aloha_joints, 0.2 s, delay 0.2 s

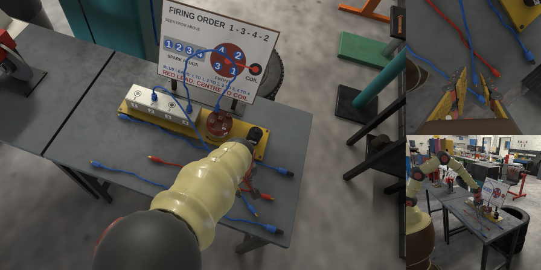R joints 9 24 24 90 -19 36 -46, 643 -152 129, 9 -21 -97, 78 -59 20, 27. Torso joints 253. Base. Camera 323 -82 993, 46 13 -88, 39 -92 7
[0.160, 0.421, 0.425, 1.574, -0.336, 0.623, -0.807, 0.21, 0.253, 0.000, 0.000, 0.000]

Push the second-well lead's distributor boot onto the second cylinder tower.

[0.201, 0.621, 0.379, 1.413, -0.373, 0.828, -0.966, 0.20, 0.253, 0.000, 0.000, 0.000]
